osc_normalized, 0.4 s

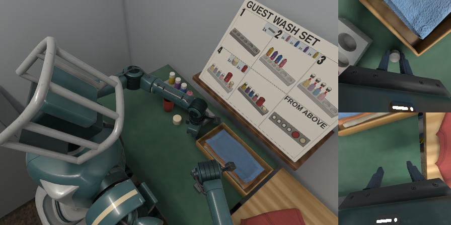R 328 -275 121, 17 0 -99, 0 -100 0, 64. L 499 -45 26, 10 0 -100, -87 -48 -9, 27. Base. Camera 41 -383 939, 38 45 -81, 79 -61 4

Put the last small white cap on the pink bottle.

[0.000, 0.000, 0.000, 0.000, 0.000, 0.000, -0.17, -0.076, 0.123, 0.108, -0.012, -0.157, 0.057, 0.98, 0.000, 0.000, 0.000]
